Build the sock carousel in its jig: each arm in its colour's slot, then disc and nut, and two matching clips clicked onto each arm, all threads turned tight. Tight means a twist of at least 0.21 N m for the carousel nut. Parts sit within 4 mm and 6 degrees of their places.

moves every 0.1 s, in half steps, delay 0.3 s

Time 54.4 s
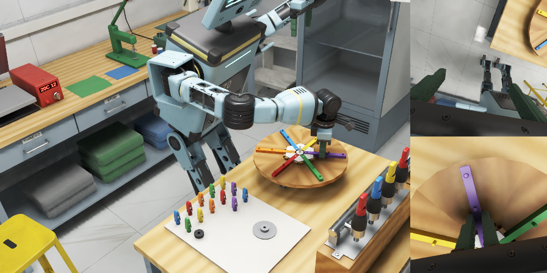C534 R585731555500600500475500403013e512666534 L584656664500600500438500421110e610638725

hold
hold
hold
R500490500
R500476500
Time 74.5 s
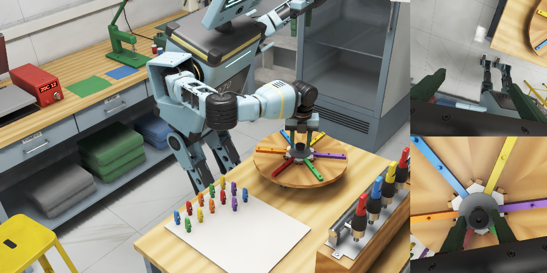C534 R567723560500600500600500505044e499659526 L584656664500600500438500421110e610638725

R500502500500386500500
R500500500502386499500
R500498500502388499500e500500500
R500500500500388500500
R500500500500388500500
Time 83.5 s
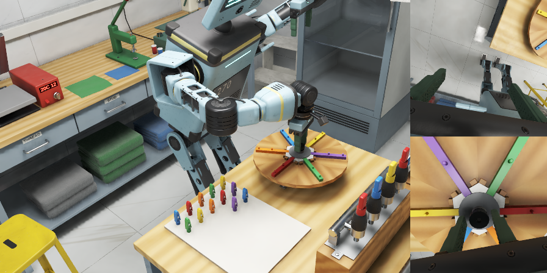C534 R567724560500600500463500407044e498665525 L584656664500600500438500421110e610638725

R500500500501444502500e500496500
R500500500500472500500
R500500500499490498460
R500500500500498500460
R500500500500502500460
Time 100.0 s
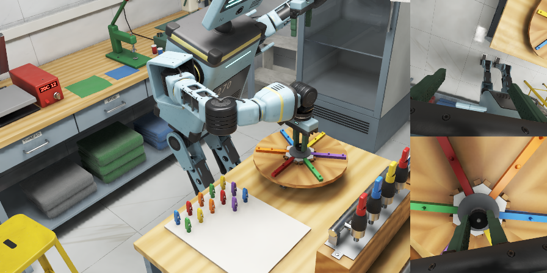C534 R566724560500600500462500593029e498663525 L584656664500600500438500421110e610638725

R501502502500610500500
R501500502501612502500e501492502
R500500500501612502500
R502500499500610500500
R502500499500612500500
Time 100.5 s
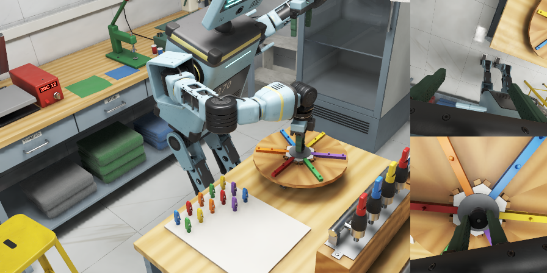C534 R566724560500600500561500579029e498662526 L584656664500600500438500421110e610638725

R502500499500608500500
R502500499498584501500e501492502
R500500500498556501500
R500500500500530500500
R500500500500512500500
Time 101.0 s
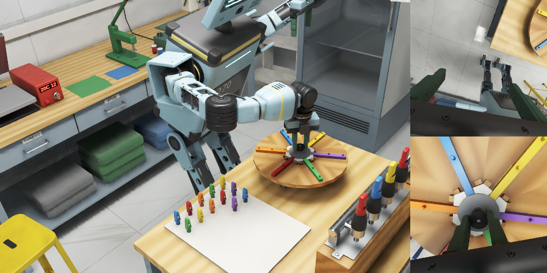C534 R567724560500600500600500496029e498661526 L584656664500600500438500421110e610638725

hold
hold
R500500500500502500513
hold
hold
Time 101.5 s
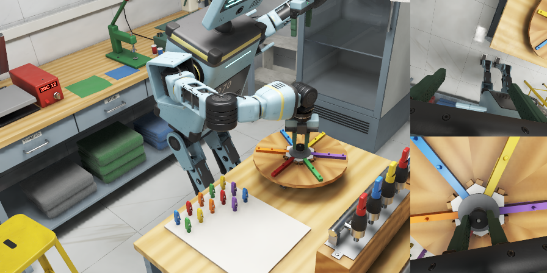C534 R567724560500600500599500484029e499661526 L584656664500600500438500421110e610638725

hold
R500492500
R500476500
R492464497
R474462491500498500500
R447472482500478500482
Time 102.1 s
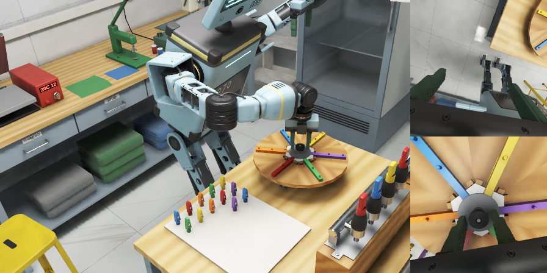C534 R567723560500600500599500483042e498659526 L584656664500600500438500421110e610638725

R421490474500442500500
R409504469500414500500
R409510469501400502500e407506473
R413512470501396502500
R417512472500396500500
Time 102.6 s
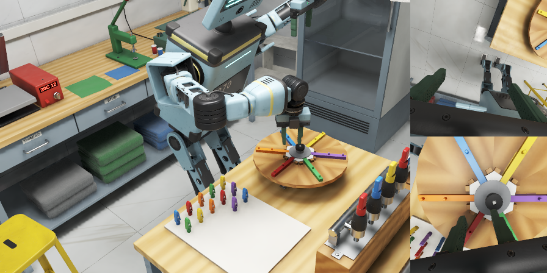C534 R553717556501600500599499513042e482658519 L584656664500600500438500421110e610638725

R417512472500396500500
R418510473501398502500
R421512474501400502500e412510503
R424512474500404500500
R424510474500406500500
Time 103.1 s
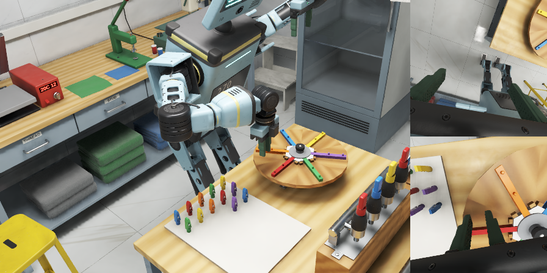C534 R529720548501600500545500590024e457662516 L584656664500600500438500421110e610638725

R424512474500408500500
R425512475500408500500
R428518475501422502500
R431528478501448502500
R449534484500472500500
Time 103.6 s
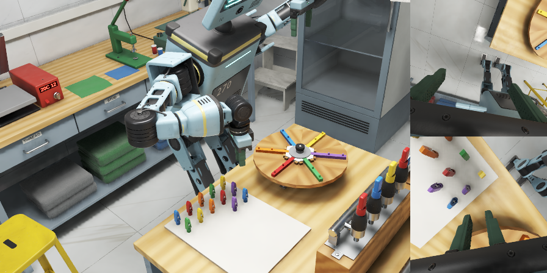C534 R508723541501600500458500591024e431666520 L584656664500600500438500421110e610638725

R476536491500488500500
R495528497
R502514499
hold
hold
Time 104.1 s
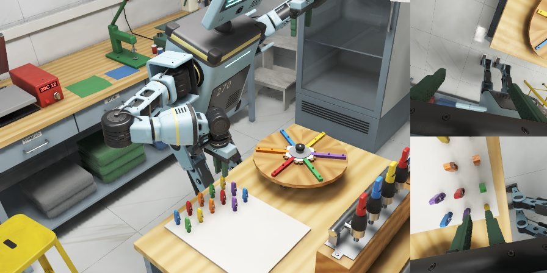C534 R495731536500600500429500571024e419669526 L584656664500600500438500421110e610638725

hold
B498502500
R501500502 B494508500
B491514500
B490516500
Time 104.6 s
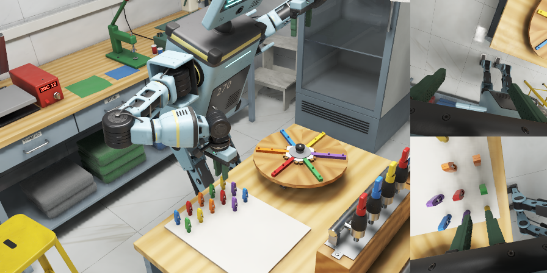C534 R495732536500600500429500571024e419669526 L584656664500600500438500421110e610638726

B493510500
hold
R498504491
hold
hold
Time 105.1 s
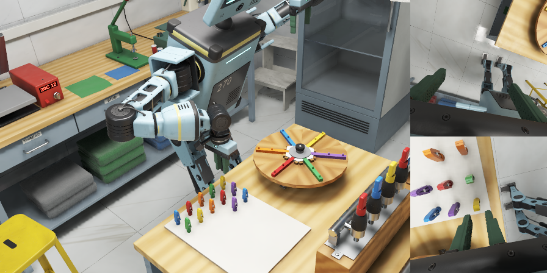C534 R496732544500600500429500571024e420669533 L585656672500600499438500421110e611638733

hold
hold
hold
hold
hold
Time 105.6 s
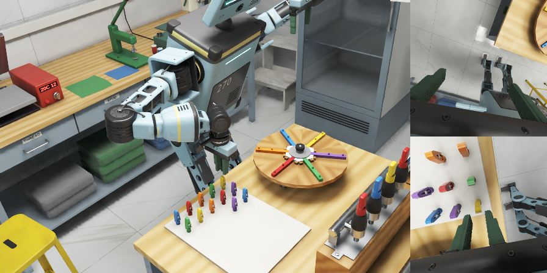C534 R495732543500600500429500571024e419669533 L584656671500600500438500421110e611638732

R501502502
R500514500
R500528500
R500546500
R500556503
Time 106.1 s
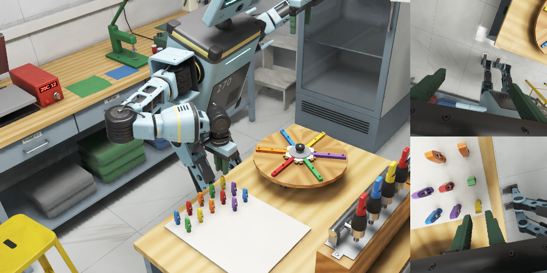C534 R495733543500600500429500571024e420669533 L584656671500600500438500421110e611638732

R500546503
R500526500
R500510500
R500502500
hold
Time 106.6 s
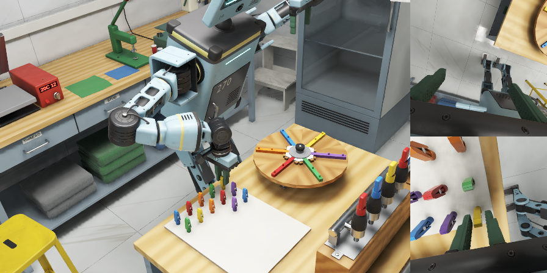C534 R495745543500600500429500571024e422672532 L584656671500600500438500421110e611638732

R500500500500500500476
hold
hold
hold
hold
hold
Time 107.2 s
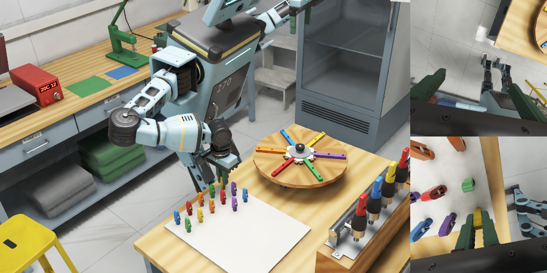C534 R495745543500600500429500571012e422672532 L584656671500600500438500421110e611638732

R500484500
R500464500
R504434502
R515410505
R541404517
R569414530e583472464
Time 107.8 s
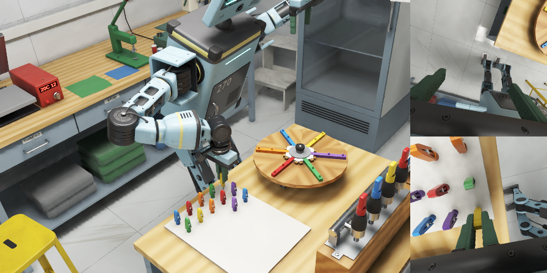C534 R496737543500600500429500571012e420670532 L584656671500600500438500421110e611638732

R594442540
R608470547
R611484551500500500500
R614488551
R614490551e640482505
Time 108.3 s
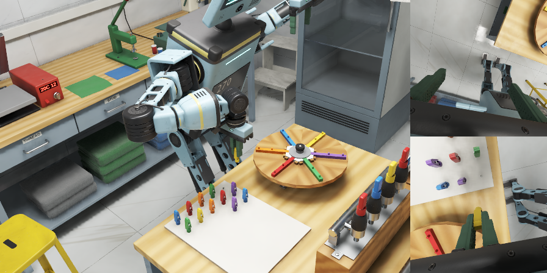C534 R516718552500600500429500571012e444664524 L584656671500600500438500421110e611638732

R614490551e631480516
R613488550
R613488550
R614488551
R614488551
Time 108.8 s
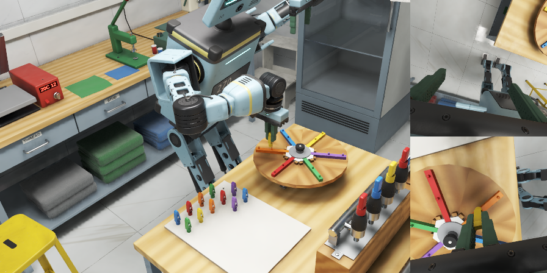C534 R547715566499600500429499571012e482660526 L584656671500600500438500421110e611638732

R613488550
R612490548e595488569
R605496547e589494574
R592500539
R562510525
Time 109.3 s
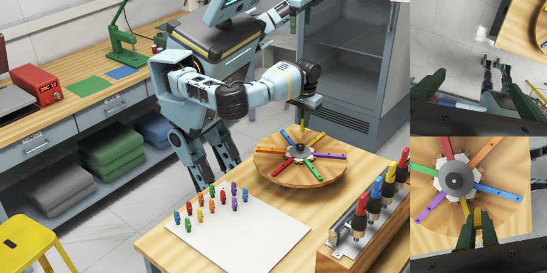C534 R578711580499600500429499571012e512658542 L584656671500600500438500421110e611638732

R533516511
R511514501
hold
hold
R500500497500502500500
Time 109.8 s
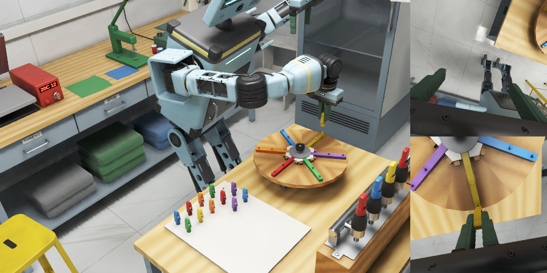C534 R593713587500600500429500571012e524660553 L584656671500600500438500421110e611638732

hold
hold
R500514500
R500528500
R500534500
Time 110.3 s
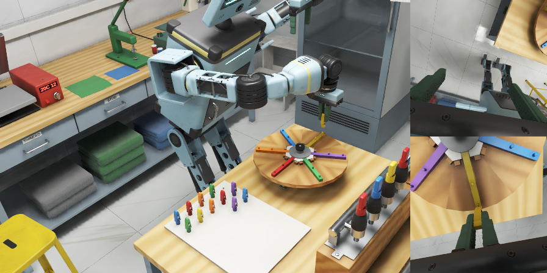C534 R593714587500600500430500571012e524660553 L584656671500600500438500421110e611638732

R500530500
R500526500
R500524500
R500524500
R499524498
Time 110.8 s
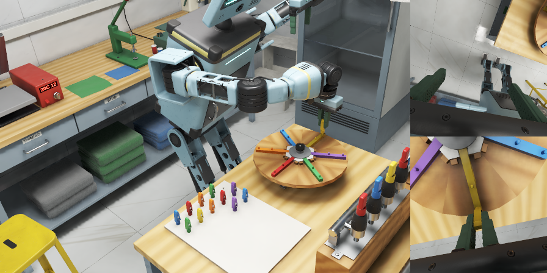C534 R593721587500600500430500571012e524664553 L584656671500600500438500421110e611638732

R499526498
hold
hold
hold
R499514498
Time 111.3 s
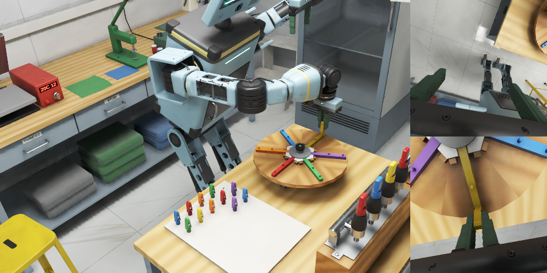C534 R593722587501600500430501571012e524664553 L584656671500600500438500421110e611638732

R499504498501500502512
R499500498
hold
hold
R498496501
R500486500
